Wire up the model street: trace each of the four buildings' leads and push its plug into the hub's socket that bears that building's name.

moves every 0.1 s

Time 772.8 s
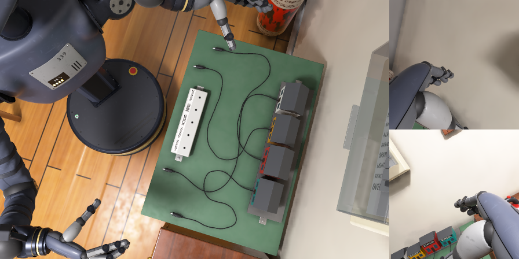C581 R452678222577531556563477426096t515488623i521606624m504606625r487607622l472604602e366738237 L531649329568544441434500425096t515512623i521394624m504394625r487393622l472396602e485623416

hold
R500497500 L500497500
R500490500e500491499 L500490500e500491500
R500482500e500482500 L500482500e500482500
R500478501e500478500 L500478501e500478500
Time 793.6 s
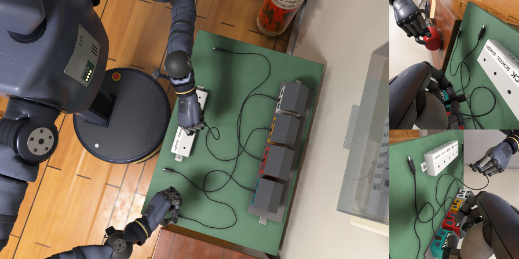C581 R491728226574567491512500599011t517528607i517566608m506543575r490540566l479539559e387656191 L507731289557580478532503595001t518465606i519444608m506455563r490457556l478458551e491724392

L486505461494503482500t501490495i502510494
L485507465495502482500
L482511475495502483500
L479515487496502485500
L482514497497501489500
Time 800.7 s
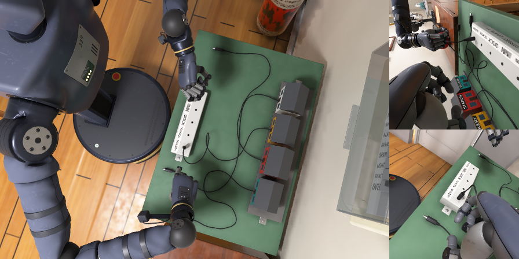C581 R486742243479598506520499598011t517528607i518566608m506543575r490540566l479539559e419699196 L513724316573559466541501591012t517472606i517434608m506457574r490460566l479461559e483706432

R499515509503501514500 L526503546502501504500
R499516510502501515500 L524506547502502504500
R500515509502501514500 L522508546503502505500
R500513508502501512500 L518507540502501504500
R499510506502501509500 L513505531501501503500
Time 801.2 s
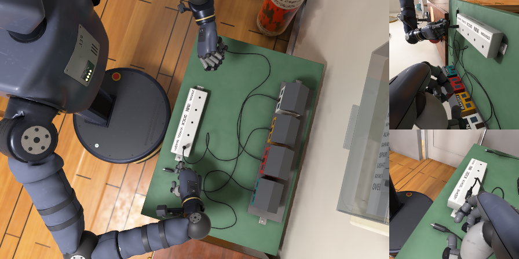C581 R485749247455589511522499597011t517528607i518566608m506543575r490540566l479539559e428706201 L525727340568565467544500590012t517472606i517434608m506457574r490460566l479461559e474684449

R499505503501500505500 L506503517501501502500
hold
hold
R500500500
R499501501
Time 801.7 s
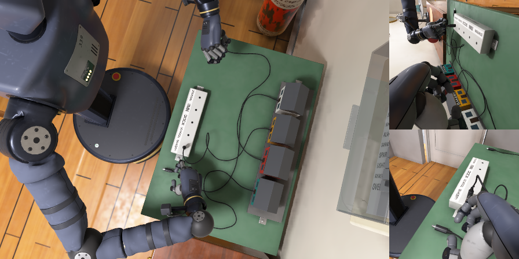C581 R485750248451586512522500597011t517528607i518566608m506543575r490540566l479539559e430707202 L526728345567567467545500590012t517472606i517434608m506457574r490460566l479461559e472682451

R495507505500501500500
R491514509
R489520510500501499500
R491522509499501499500 L500500500
R494519505
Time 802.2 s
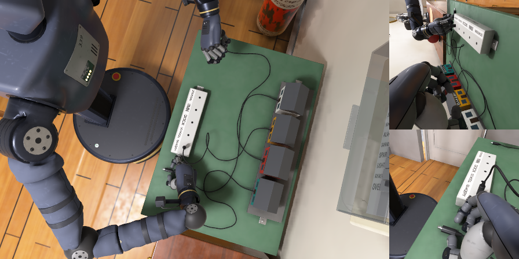C581 R481759253452587512524500597011t517528607i518566608m506543575r490540566l479539559e426709203 L526728345567567467545500590012t517472606i517434608m506457574r490460566l479461559e472682451

R498514502
R500509500
R500505500
R500502500e501498499
R500502500t500499500e501498499
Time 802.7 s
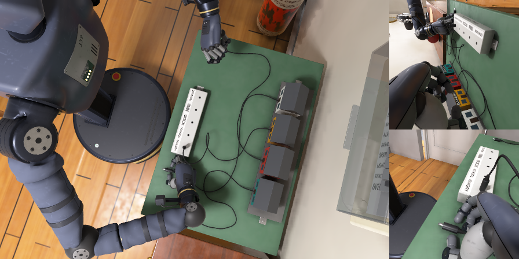C581 R480762253452587512524500597011t517528606i518566608m506543575r490540566l479539559e426710204 L526728345567567467545500590012t517472606i517434608m506457574r490460566l479461559e472682451

Re500499499
hold
hold
Rt500504500i500496500
R500501500t500505500 L500500500
R500500500i500495500
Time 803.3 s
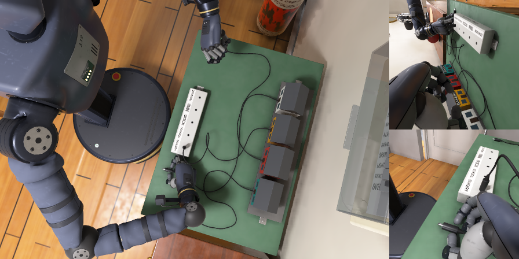C581 R481763253452587512524500597006t518531606i518563607m506543575r490540566l479539559e426710203 L526728345567567467545500590012t517472606i517434608m506457574r490460566l479461559e472682451

Ri500496500
Ri500496500
Rt500502500i501495500
Rt500503500
Rt500501500i500500501
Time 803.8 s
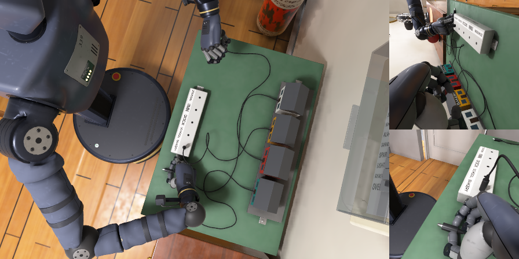C581 R481762253452587512524500597001t518534606i519558608m506543575r490540566l479539559e426710203 L526728345567567467545500590012t517472606i517434608m506457574r490460566l479461559e472682451

Rt500501499i500498499m500500499r500500499
R499500500t500504497i500495497m500500497r500500497l500500498
Rt500507497i501493496
R500499500t500505498i501495497m500500497r500500497l501500497
Rt501504499i501496499m500500497r500500497
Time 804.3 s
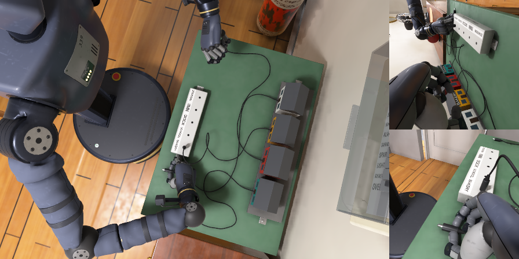C581 R480762253452587512524500597000t517535606i519557607m506543571r490540563l479539557e426710203 L526728345567567467545500590012t517472606i517434608m506457574r490460566l479461559e472682451

Rt501503499i501497499m500500497r500500497l501500498
R500500500m500500497r500500497l500500498
Ri500496498m500500497l500500498
R500497500500500499500t500504498m500500497r500501498l500501498
R500492500500500498500t500505498i500495498m500500497r500501498
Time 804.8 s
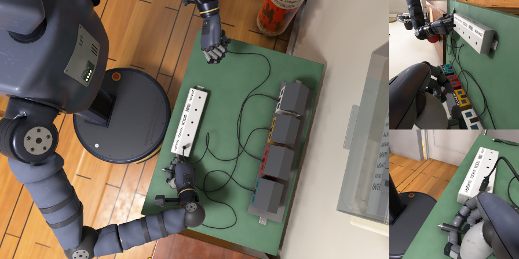C581 R481761253453587512524500597001t518534606i518557608m506543566r490540559l479540553e426710203 L526728345567567467545500590012t517472606i517434608m506457574r490460566l479461559e472682451

R499485500499500496500i501495498m500501498l500501498
R500479501498500493500m500501498r499501498
R502471503498500490500l500501499
R505466506497500486500
R510467512496500483500t501505498r500502499l500501499
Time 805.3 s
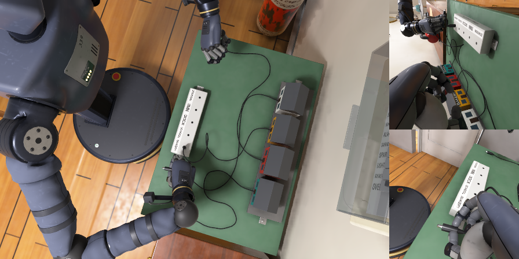C581 R483748254470595507524500597001t517534606i519557608m506544563r490541557l478541552e422704199 L526728345567567467545500590012t517472606i517434608m506457574r490460566l479461559e472682451

R513471516496500482500
R516474517496499482500
R517476518496499482500
R517478520497500481500
R516479520497500481500
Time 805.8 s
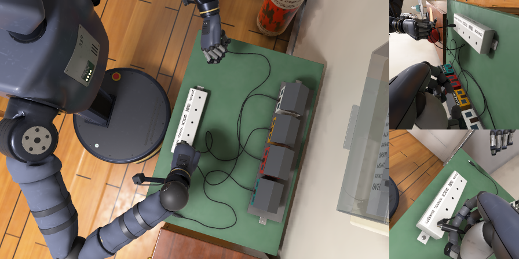C581 R493735264504600500523499597001t518534606i519557608m506544563r490543556l478542551e423702198 L526728345567567467545500590012t517472606i517434608m506457574r490460566l479461559e472682451

R516481521496500481500
R516484522496499481500
R515486524496499481500
R514488525496500481500t500506498i501494497m500501499
R512492527496500481500t500505498i501495497
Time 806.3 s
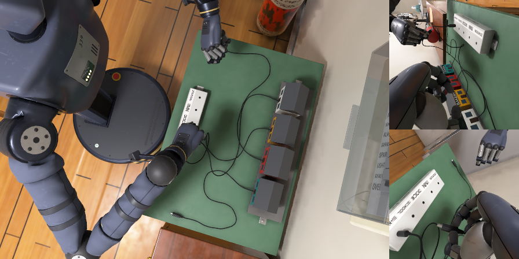C581 R502726277538592492522499598001t517535606i519556608m506545563r490543556l478542551e429705201 L526728345567567467545500590012t517472606i517434608m506457574r490460566l479461559e472682451

R511495528496499481500
R511497530496499481500
R511500531495500481500t501505498i501495498
R510502532496500481500
R508505532496500481500t501507497i501494497
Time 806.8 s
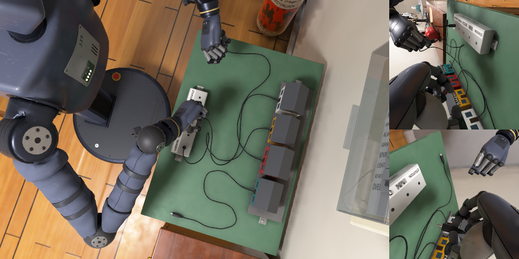C581 R509725293567573486521499598001t518535606i519556608m506545563r490543556l478542551e435716211 L526728345567567467545500590012t517472606i517434608m506457574r490460566l479461559e472682451

R504509531496500481500t501508496i501493496
R500514529496499481500t501509496i501492495
R493522521496499484500t501510495i502491495
R487527512497500488500i502490495
R487522505498500492500
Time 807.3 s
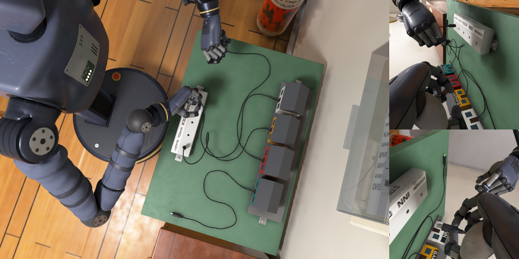C581 R507735304584551483520500598001t518535606i519556608m506545563r490543556l478542551e427730222 L526728345567567467545500590012t517472606i517434608m506457574r490460566l479461559e472682451

R491515502t501507496i501493496
R496507501500500498500t501505498i501495498
R499503500500500499500
hold
Ri500495497
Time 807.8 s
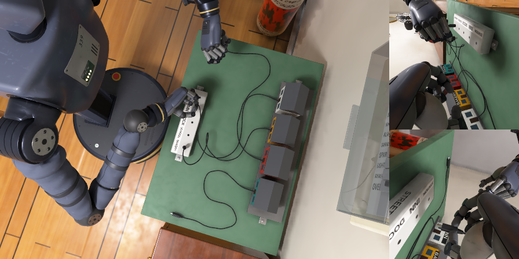C581 R505738305586548483520499598001t518535607i519556609m506545563r490543556l478542551e422732223 L526728345567567467545500590012t517472606i517434608m506457574r490460566l479461559e472682451

R500501500
R500507500502500499500
R500513501505500498500
R499517500505500498500
R499516499503500498500
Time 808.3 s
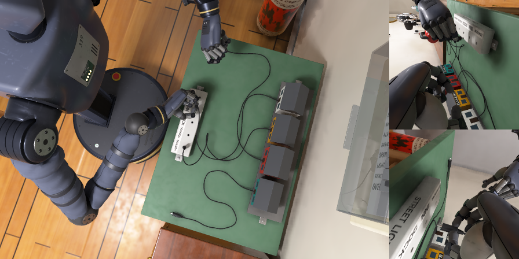C581 R505742305587547485520494598001t518535607i518556608m506545563r490543556l478542551e417733223 L526728345567567467545500590012t517472606i517434608m506457574r490460566l479461559e472682451

R499511500
R500507500
R500505500
R500505500
R500505500
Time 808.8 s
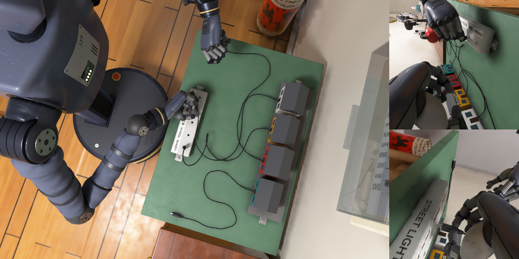C581 R505747305587547486520493598001t518535607i518556608m506545563r490543556l478542551e414734224 L526728345567567467545500590012t517472606i517434608m506457574r490460566l479461559e472682451

R500505500
hold
R500502500
Rt501507497i501494497
Rt501508496i501493496
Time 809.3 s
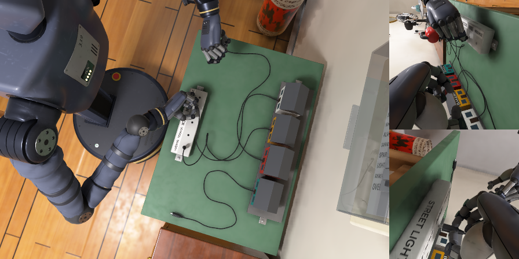C581 R505748305587547486520493598001t517535606i518556608m506545563r490543556l478542551e413734224 L526728345567567467545500590012t517472606i517434608m506457574r490460566l479461559e472682451

Rt502511495i502490494m500500501
R500503499t502517491i503485490m500499501r500500501l500500501
R500504499t503521487i504481486
R500505499r499500500
R500506499t503521486i504480485r500500499l500500499
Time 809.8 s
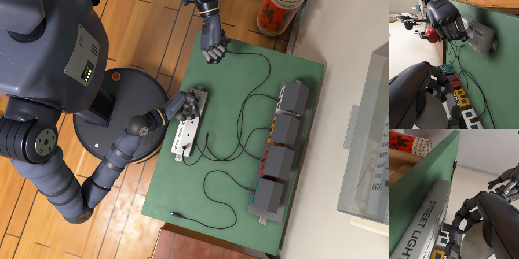C581 R505748305588546486520493598000t517536606i519557608m506544564r490543557l478542552e413734224 L526728345567567467545500590012t517472606i517434608m506457574r490460566l479461559e472682451

R499507498m500501499
R499508498t504521487
R500508498
R500509498
R500510498
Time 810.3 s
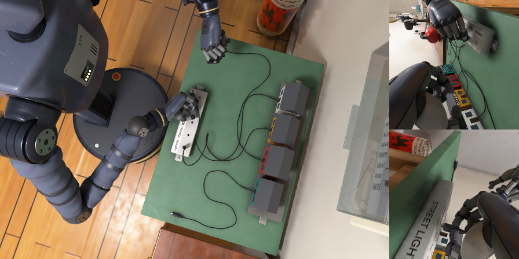C581 R505749304588546486520492598000t516536606i518557608m506545563r490543556l478542551e412734224 L526728345567567467545500590012t517472606i517434608m506457574r490460566l479461559e472682451

R499511498
R500511498
R500509498
R499510497
hold
hold
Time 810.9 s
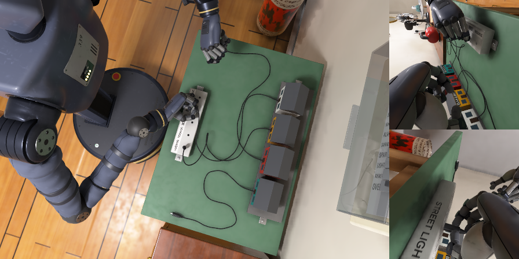C581 R505750304588546486519492598000t516536606i518557608m506545563r490543556l478542551e411734224 L526728345567567466545500590012t517472606i517434608m506457574r490460566l479461559e472682451

R500505498t504518490i504482488
R500502499t504516491i504483489
R500499500t504514492i504484490
R500497500t503513493i503486491
R500497500t503513493i503487492
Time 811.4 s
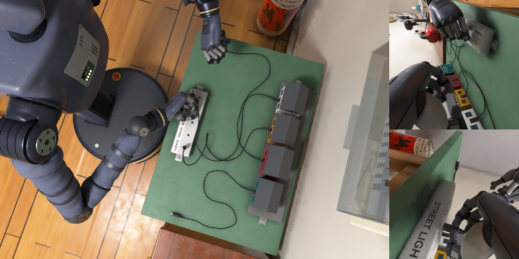C581 R505750304587547486520493598000t517536606i518557608m506545563r490543556l478542551e412734224 L526728345567567467545500590012t517472606i517434608m506457574r490460566l479461559e472682451

Rt502509495i502490494
hold
Rt501511494i502489494
Rt501509495i502491495 L500500500500500501500
R500498501t500503499i500497499 L500501502502499504500
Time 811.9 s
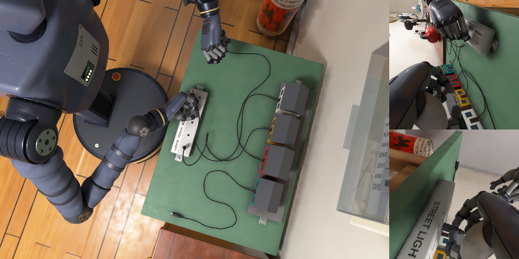C581 R505750304587547486520493598000t517536606i518557608m506545563r490543556l478542551e412734224 L526728345566567467545501590012t517472606i517434608m506457574r490460566l479461559e472682451

Rt500499500i500501500 L501501504503498508500
Rt500498500i500502500 L503502506504498513500
Rt500497501i500503500 L504502507505497516500
R496499500t500496501i500504500 L504503507506497517500
R492497501t500493499i499508499m500499505r500500503l501498504 L503503507506497517500
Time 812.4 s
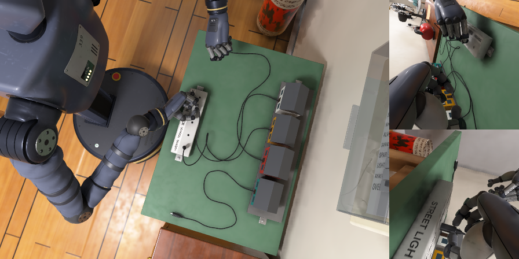C581 R505749305587547486520493598006t518531608i518560609m506545563r490543556l478542551e412734224 L527730348550583475540503592012t517472606i517434608m506457574r490460566l479461559e476682449

R486492502t500496499i499506499m500498507r500499504l500499503 L503502507506497517500
R484486502m500498507r500498507l501498506 L504502507506497517500
R495476498m500500506l500499503 L504504506506497517500
R510467494500500501500m500500504r500501503l500500503 L504505507506497517500e514501489
R521463487500499502500m500500503r500500502l500500502 L505507508506497517500e514500489
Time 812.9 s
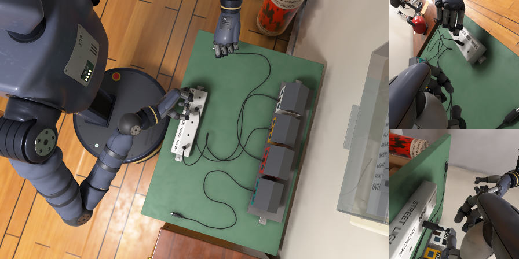C581 R502738304587547486520493598012t518527607i517566608m506544573r490541563l478539557e415732222 L528732353522597487534505594012t517472606i517434608m506457574r490460566l479461559e482684444

R523465479499499503500r500500502 L505509508506497517500
R517472467499499504500l501500501 L504510508506497517500
R508479457500498505500r500499501l501500501 L503510508506496517500
R501487451500498505500 L503512507506497517500
R496492450500498505500 L504515508506497517500
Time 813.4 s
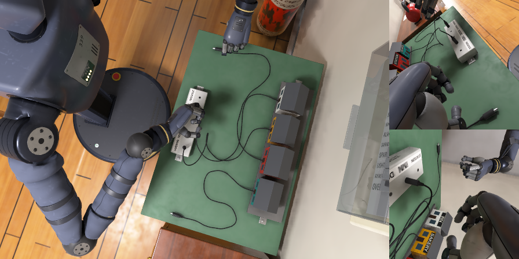C581 R509725286584553488517495598012t518527607i517566608m506543574r490540566l479539559e421712203 L529738357490599498526505596012t517472606i517434608m506457574r490460566l479461559e489686437

R493497450499498505500 L505517509506497516500
R491499450499498506500 L505518510506497516500
R487503452499497508500 L504518510506497517500
R484507455499497508500 L504518509506497516500
R484508462499498507500 L504515507505497514500
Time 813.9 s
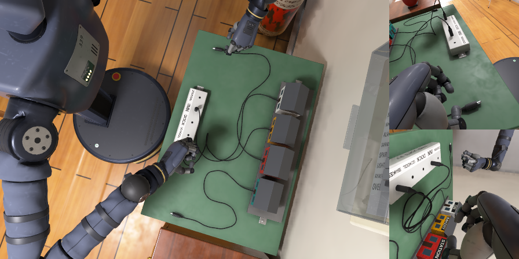C581 R503726260577563490513499599012t518527607i517566608m506543574r490540566l479539559e404682189 L530747363460591506519502598012t517472606i517434608m506457574r490460566l479461559e495691428

R486507472500498506500 L503512506504498511500
R492504485500499504500 L501506504503499506500
L500502501
hold
hold
hold
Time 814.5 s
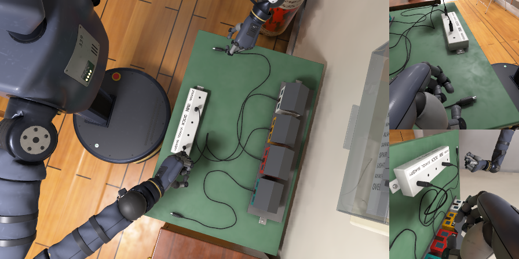C581 R499728252574567491512500599012t518527607i517566608m506543574r490540566l479539559e399675189 L530750364450586509517500598012t517472606i517434608m506457574r490460566l479461559e498693424

L493507498500501499500
L487515495
L485521494499501499500e496505502
L488522495
L493518498500501500500
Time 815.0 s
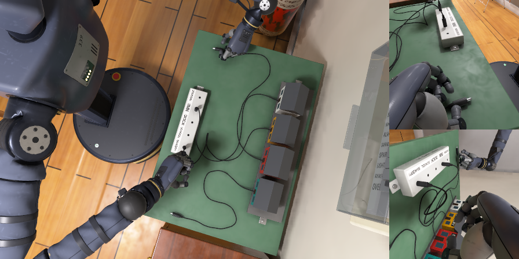C581 R499728252574567491512500599012t518527607i517566608m506543574r490540566l479539559e399675189 L525758362451587509519500598012t517472606i517434608m506457574r490460566l479461559e496695425

R500501500 L497514499
L500509500
L500506500
hold
hold
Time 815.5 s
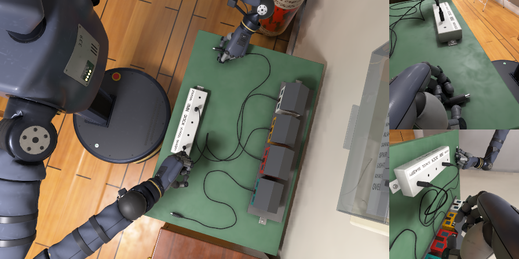C581 R499728252574567491512500599012t518527607i517566608m506543574r490540566l479539559e399675189 L525762362451587510520500598012t518472606i518434607m506457574r490460566l479461559e496697423

R500500500
hold
Lt500496501i500504501
Lt500495500
Li500505500
Li501505500
L500501501i501505500
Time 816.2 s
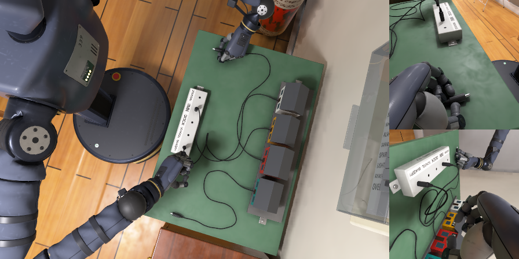C581 R499728252574567491512500599012t518527607i517566608m506543574r490540566l479539559e399675189 L525762362451587509520500598004t518467606i518439608m506457574r490460566l479461559e496697423

L500501501t500499500i501505500
Lt499498500i500505500
Lt500501500i500501500
L500502500t500498498i500503498m500500499r500499499l500500499
Lt501494497i501505497m500500497r500500497l500500497
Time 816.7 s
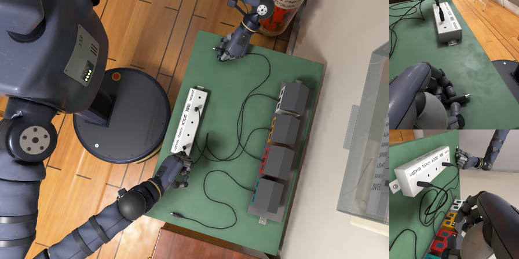C581 R499728252574567491512500599012t518527607i517566608m506543574r490540566l479539559e399675189 L525763362451587510520500598002t518467606i519443607m506457574r490460566l479461559e496697423

L500501501t500493497i501506497
Lt500493497i501507497m500500497r500500497l501500497
Lm500500497r500500497
L500501500t501494498i501506498m500500497r500500497l501499498
Lt501493497i501507497m500500497r500500497l500500498
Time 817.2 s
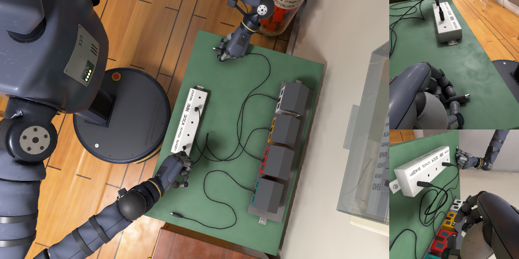C581 R499728252574567491512500599012t518527607i517566608m506543574r490540566l479539559e399675189 L525763362451587510519500598000t518465605i519444607m507457569r490460561l479460555e496698423

Lm500500497l500500498
Lm500500497r500499497l500500498
Lt501492496i502508496m500500497l500499498
L500498500499500499500t501491496
L499493500499500498500m500499498r499499499l500499499
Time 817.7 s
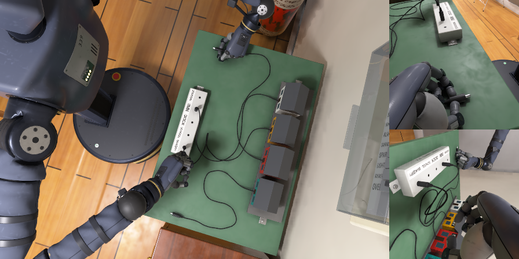C581 R499728252574567491512500599012t518527607i517566608m506543574r490540566l479539559e399675189 L525762362452587509520500598000t518465606i520444607m507457564r491459557l479459552e496697424

L499486500498501496500t500492496l500499499
L500479500497501494500t500495498i499505498m500499499r500499499
L500472497496502490500t500496498i499504498r500498499
L500468493494503487500
L499470488493504485500t501496498
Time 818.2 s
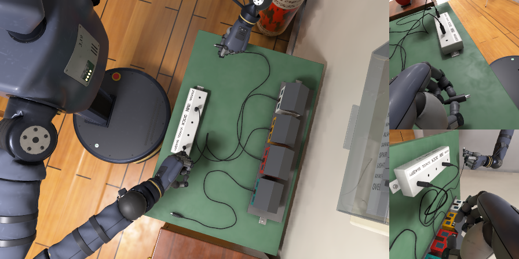C581 R499728252574567491512500599012t518527607i517566608m506543574r490540566l479539559e399675189 L525751360466594505523503597001t517465606i518443608m507455563r490457556l478458551e492692431

L499475483492504484500
L499479480492504484500
L500482480492504483500
L500484480492504483500
L499486480492504483500e497496505
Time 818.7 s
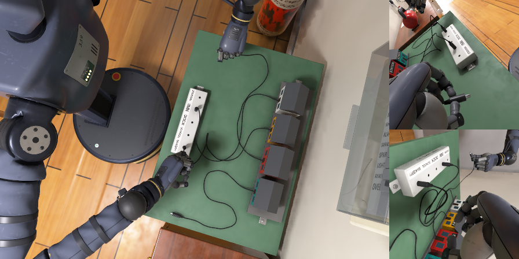C581 R499728252574567491512500599012t518527607i517566608m506543574r490540566l479539559e399675189 L526740350496600493532508594001t518465606i518443608m507455563r490457556l478458551e489689436

L498487479492504483500e497496505
L497488478492504483500e497498504
L496489477492504483500
L495491477492504483500
L493493477492504483500t501495498i501505497
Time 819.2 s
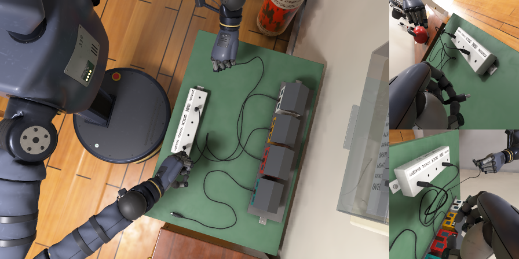C581 R499728252574567491512500599012t518527607i517566608m506543574r490540566l479539559e399675189 L526734338524595479541509591001t518465606i518443608m507455563r490457556l478458551e488689437

L490496477492504483500t501496498
L488498476492504483500i501504498
L487500475492504483500
L486501474492504483500
L485503475492504483500
